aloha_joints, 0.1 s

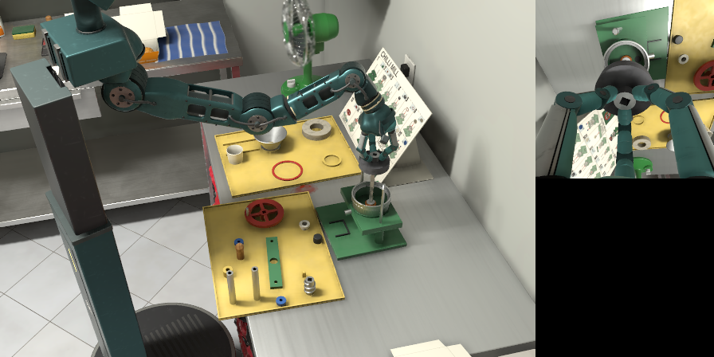R joints 30 66 53 -17 -82 -155, 622 -341 277, 3 1 -100, -54 84 -1, 22, tips 0 -19 152, 17 10 152, -17 10 153. Torso joints 734. Base. Camera -313 -1377 1356, 38 66 -64, 85 -53 -4
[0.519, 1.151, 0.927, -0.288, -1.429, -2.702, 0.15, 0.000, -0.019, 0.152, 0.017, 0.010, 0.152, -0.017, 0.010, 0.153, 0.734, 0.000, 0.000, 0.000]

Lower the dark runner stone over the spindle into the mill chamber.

[0.519, 1.111, 0.922, -0.290, -1.387, -2.689, 0.05, 0.000, -0.003, 0.144, -0.002, -0.001, 0.140, 0.003, -0.004, 0.140, 0.734, 0.000, 0.000, 0.000]
